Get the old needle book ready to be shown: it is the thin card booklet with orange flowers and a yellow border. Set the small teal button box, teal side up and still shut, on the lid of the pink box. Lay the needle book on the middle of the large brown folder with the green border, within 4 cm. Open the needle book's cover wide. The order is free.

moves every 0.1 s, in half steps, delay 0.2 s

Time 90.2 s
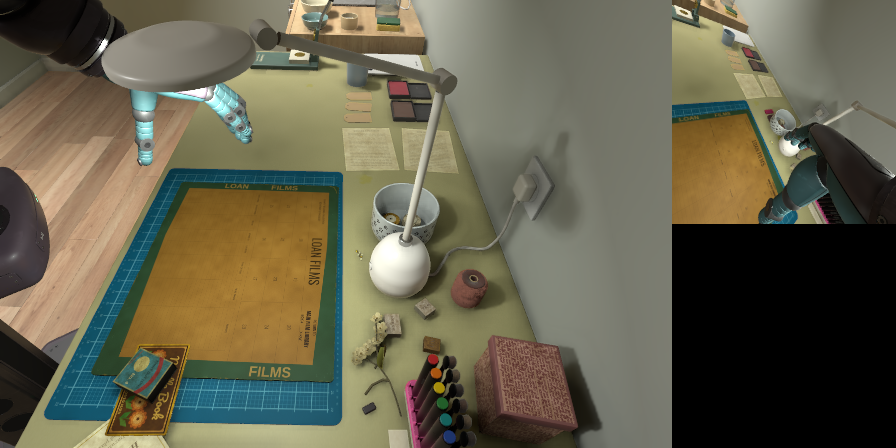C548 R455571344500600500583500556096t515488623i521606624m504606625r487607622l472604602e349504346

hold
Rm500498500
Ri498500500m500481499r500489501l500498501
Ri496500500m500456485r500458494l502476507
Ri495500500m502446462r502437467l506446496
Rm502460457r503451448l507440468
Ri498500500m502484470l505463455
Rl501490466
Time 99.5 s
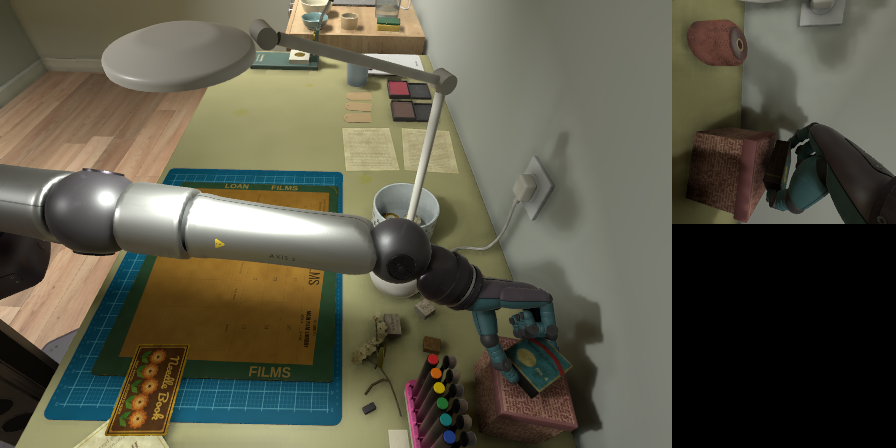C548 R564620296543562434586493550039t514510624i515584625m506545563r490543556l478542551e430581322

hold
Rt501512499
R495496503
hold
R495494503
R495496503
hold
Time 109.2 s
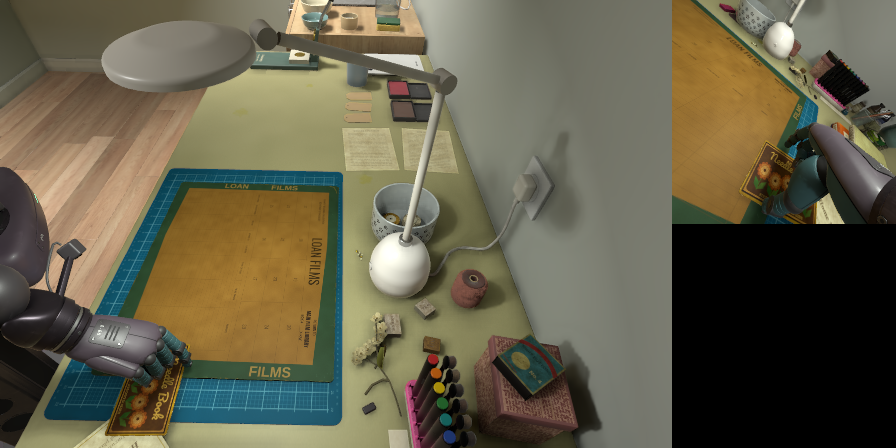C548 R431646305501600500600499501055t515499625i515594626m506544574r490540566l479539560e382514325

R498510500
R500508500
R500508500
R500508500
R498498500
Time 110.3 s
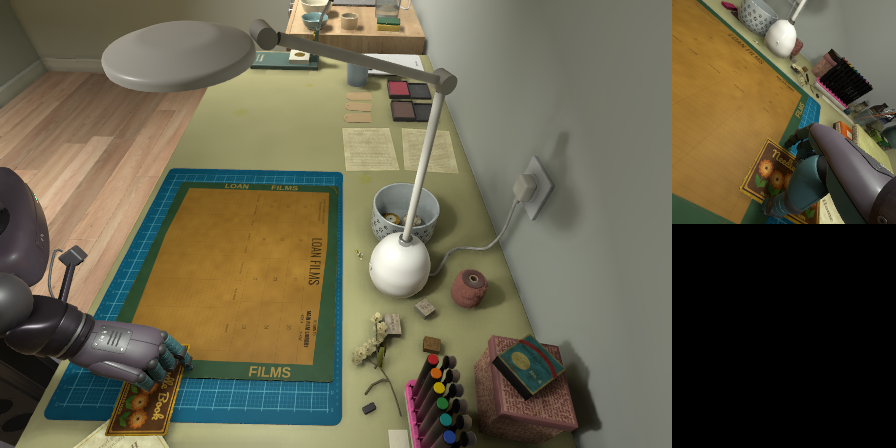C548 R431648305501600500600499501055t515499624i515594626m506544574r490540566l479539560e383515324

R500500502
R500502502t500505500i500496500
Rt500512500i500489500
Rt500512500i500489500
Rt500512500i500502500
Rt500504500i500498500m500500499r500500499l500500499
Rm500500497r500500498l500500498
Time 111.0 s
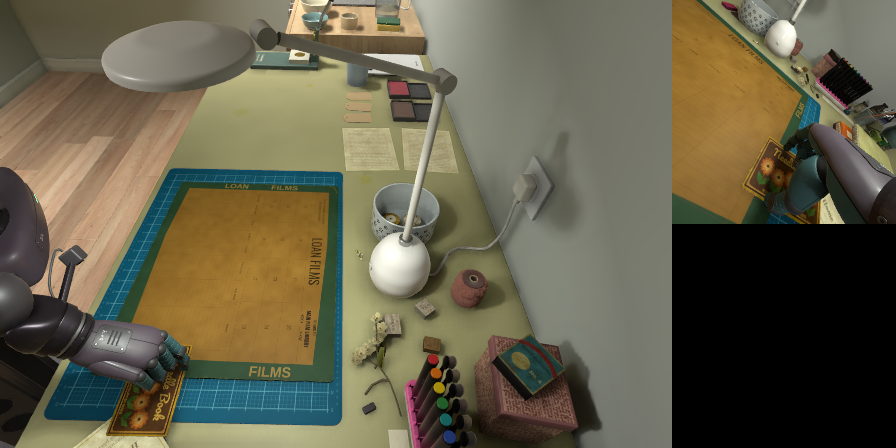C548 R431648305501600500600499501045t515506624i515587626m506544574r490540566l479539560e384515324

Rr500500497l500500497
R500500500499500504500m500500497
R500498500501500508500
R502496500500500512500m500500498r500501498l500501499
R504494501499500516500
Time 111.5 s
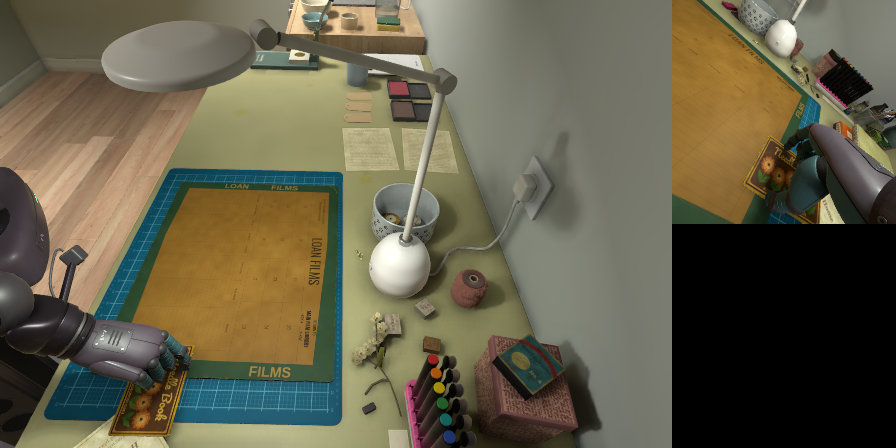C548 R431648305499600500600501501044t515507624i515588625m506544570r490540563l479539557e383514325

R506492501501500520500
R508490499500498526500
R510488500501500533500
R512488498498500536500e542506566
R509490497497502530500e542508564
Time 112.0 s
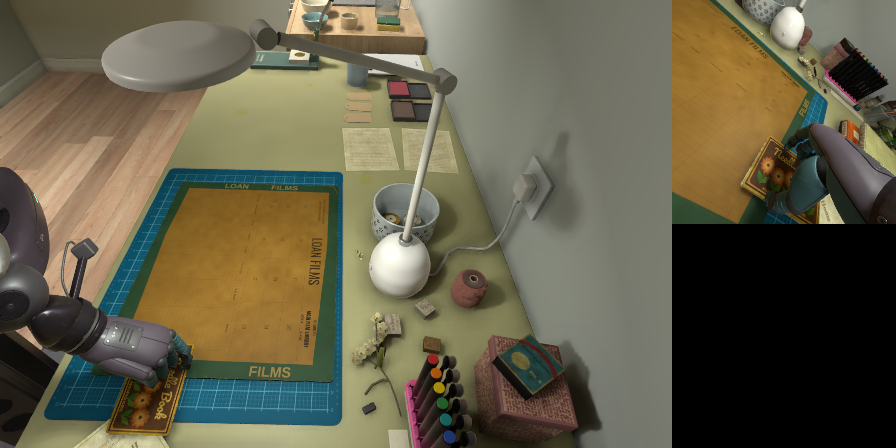C548 R431647305484599501599516502045t515506624i514588625m506544569r490541561l478540556e382513328

Re529506543
hold
R498498498500500502500
hold
hold
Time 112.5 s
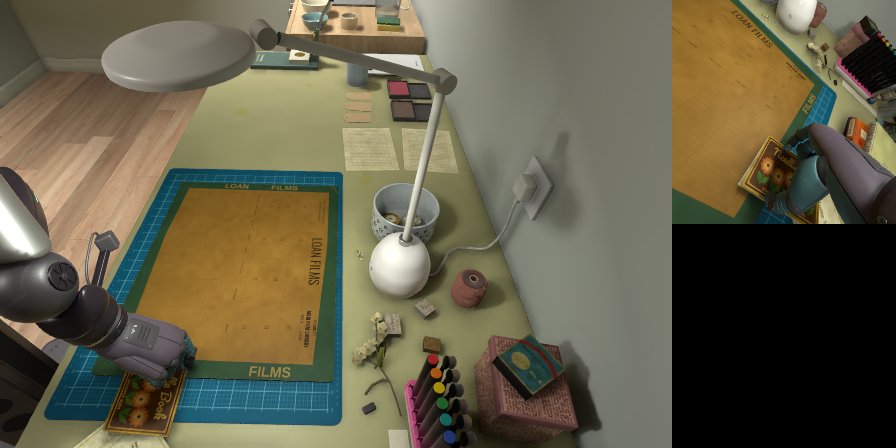C548 R432645305472596499596528501045t515506624i515587625m506544569r490541561l478540556e387514336

R507494507502496514500
R512490514501494529500
R518486525500488538500
R521486532497484542500
R522486542495478542500
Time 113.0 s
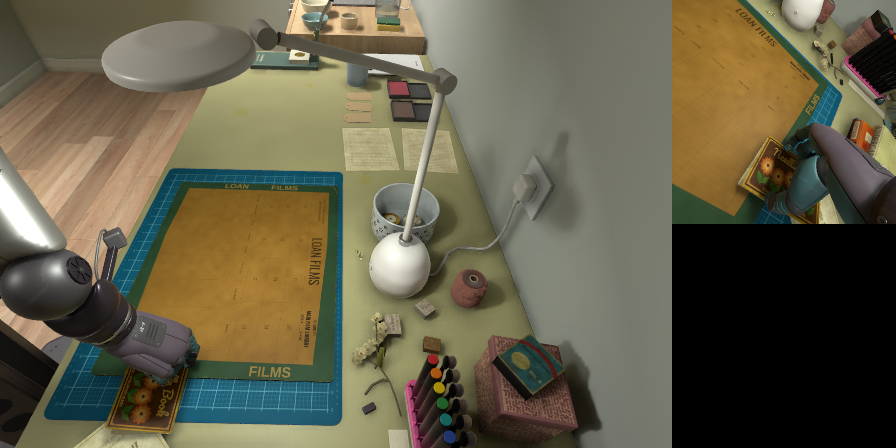C548 R434644307458591498591542506045t515506624i515587625m506544569r490541561l478540556e392516342

R522490550496474540500e549540583
R523492556494472538500e546546591
R522494562492470535500e543550594
R524494567493468533500e537550597
R523494571491468531500e531554596
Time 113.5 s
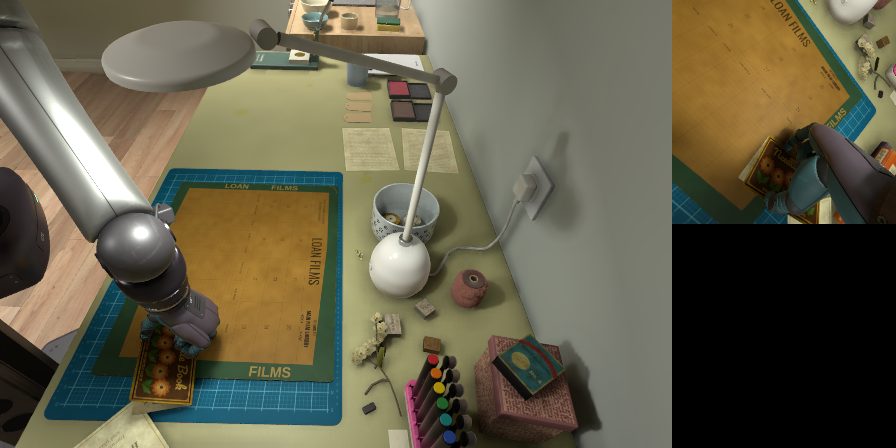C548 R438642318437576484574565519045t515506624i515587625m506544569r490541561l478540556e402524359

R525496573491466531500e525556597
R524498577489466529500e517562598
R524498579487466528500e512568603
R521500580485466528500e505576606
R521498580485464528500e500584609
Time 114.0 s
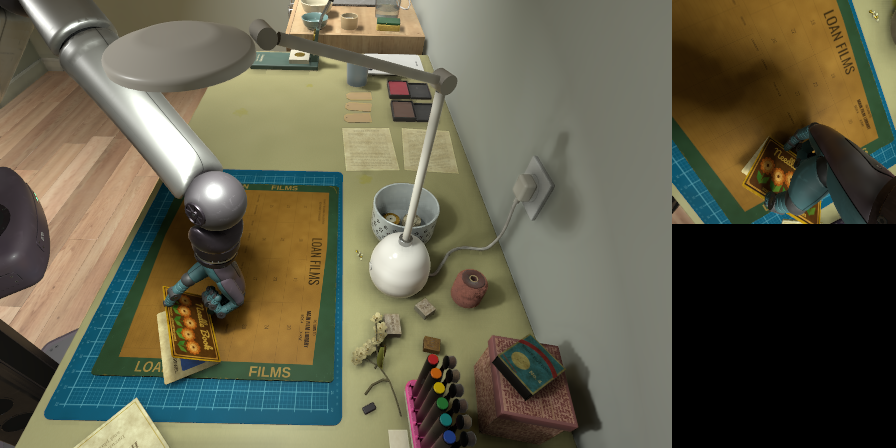C548 R442640332429560463553580528045t515506624i515587625m506544569r490541561l478540556e406536379

R521500580484464526500e493590608
R519498582484466526500e487596605
R519498582482466525500e480600600
R517498582480466525500e475604593
R517498582478466523500e472604583
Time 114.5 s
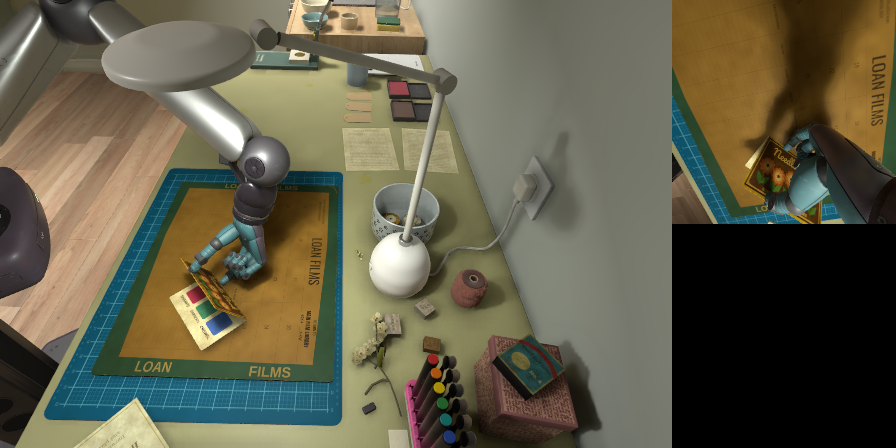C548 R446639348432541439530591527045t515506624i515587625m506544569r490541561l478540556e404554401

R515498581476468522500e471594568
R513498579474470522500e473590556
R514496575472472524500e477590545
R513496569470474523500
R510496562468478523500
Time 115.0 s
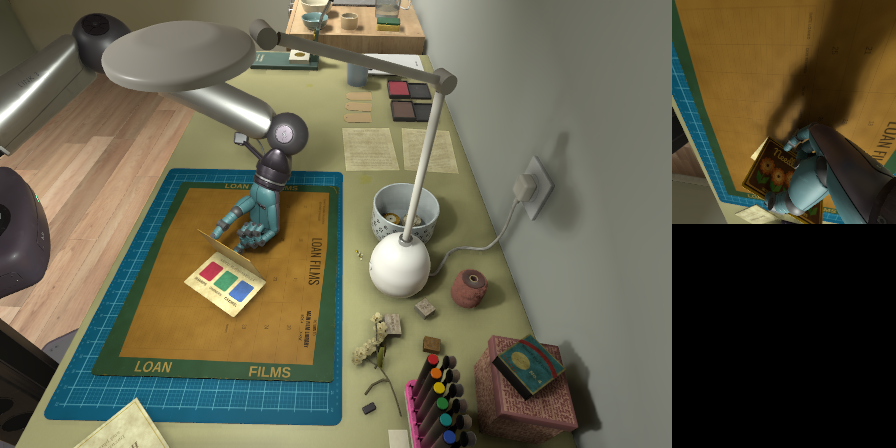C548 R450638363443518420510598515045t515506624i515587625m506544569r490541561l478540556e398573415

R509494554464482523500
R508494540462488524500
R508494528464492523500i501498500l501500499e515576496
R509494520473496516500t500500501i501500500m500500501r500500501l501500500
R509492518t500495500i500505500m500500503r500500502l500500502
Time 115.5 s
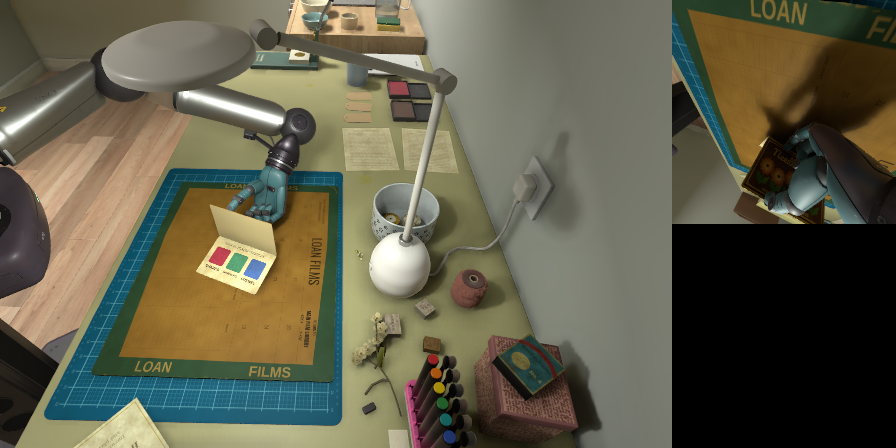C548 R452636372451491413496600492045t515506624i515587625m506544569r490541561l479540556e397587418

R513492520500500500500t501492500i500508500m500500505r500499503l500498503
R516494525513502494500r500499503l500499503
R521498532525500486500t500496500
R524500540533500481500r500500502
R527502545540500476500
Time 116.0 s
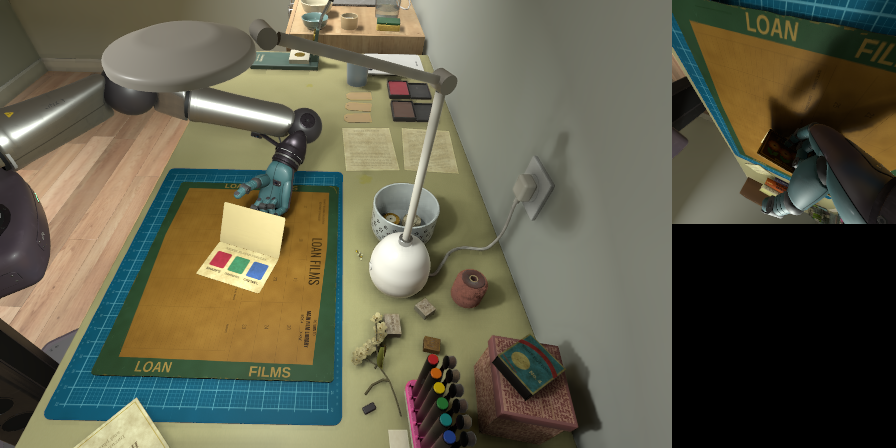C548 R455635378452493413497600494056t515498624i515595625m506544574r491540565l479539559e399589416

R529502547543500475500
R529502547545500475500
R525498545543500475500t500494500i499506500
R520486538542500476500i500506500
R516472529540500476500
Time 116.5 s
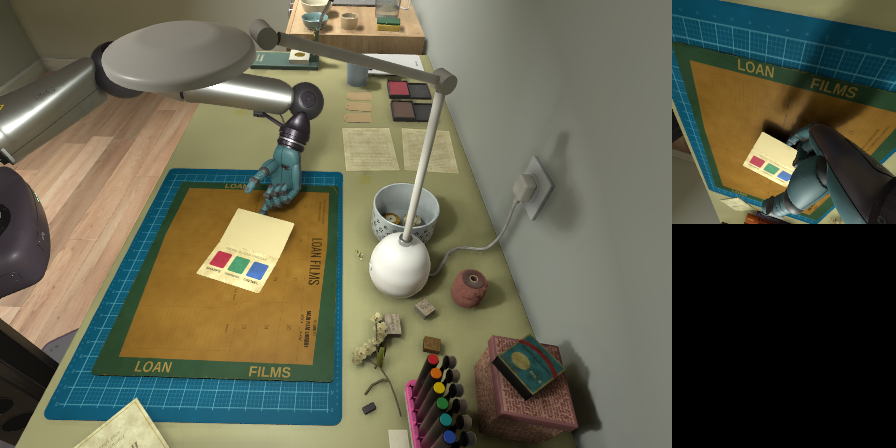C548 R460637387453524415511597521060t515496625i515598626m506544574r491540566l479539559e399579416

R511452520536500479500i500501500
R508440511531500483500
R505436505523500485500
R502446500516500490500
R500462500509500493500
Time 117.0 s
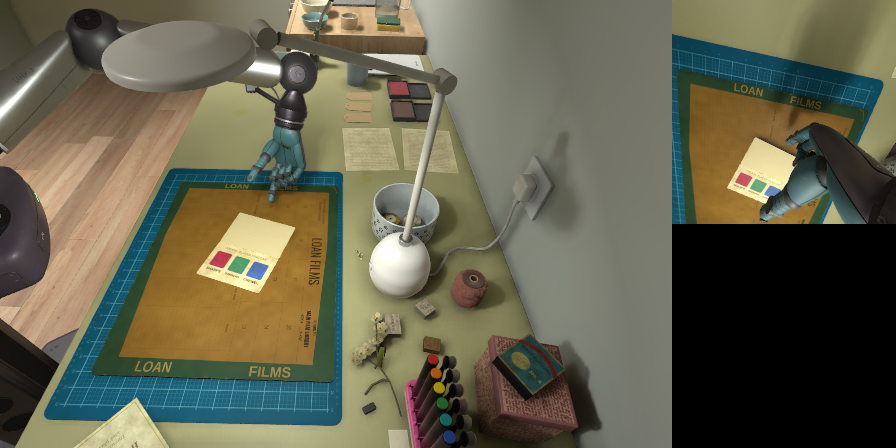C548 R463629392458549424524587543065t515492624i515600625m506544574r491540566l479539559e394565415

hold
hold
hold
hold
hold
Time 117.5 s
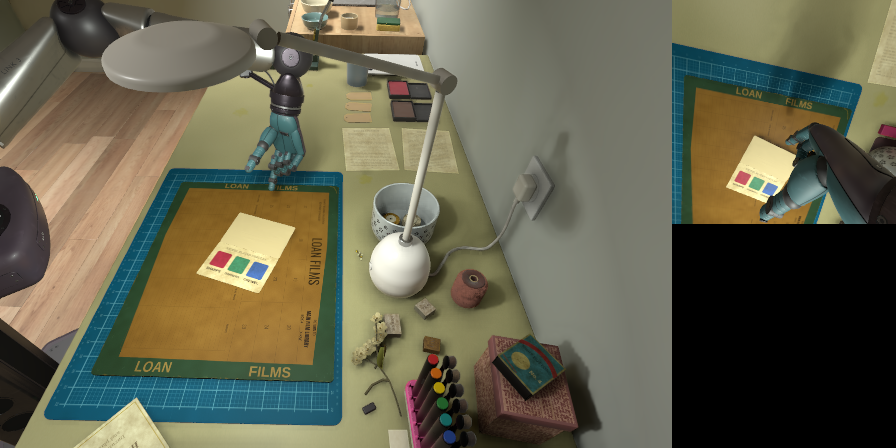C548 R463625393459553426526584547065t515492624i515600625m506544574r491540566l479539559e393562415

hold
R499498496
hold
hold
R499500496
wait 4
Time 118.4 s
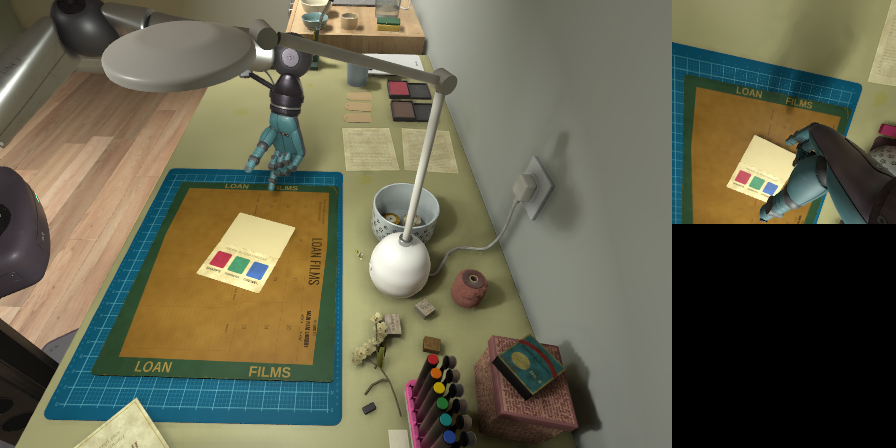C548 R463625392459553426526584547065t515492624i515600625m506544574r491540566l479539559e393562415

hold
R498498498
hold
hold
hold
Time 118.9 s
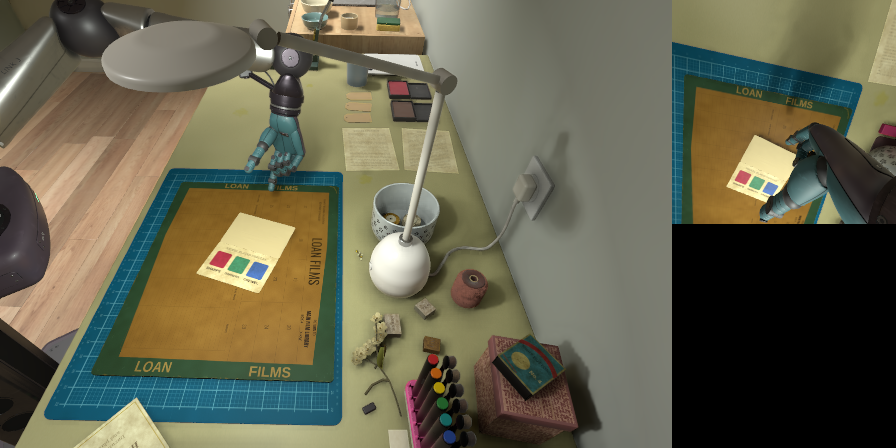C548 R463625392459553426526585547065t515492624i515600625m506544574r491540566l479539559e393562415

done
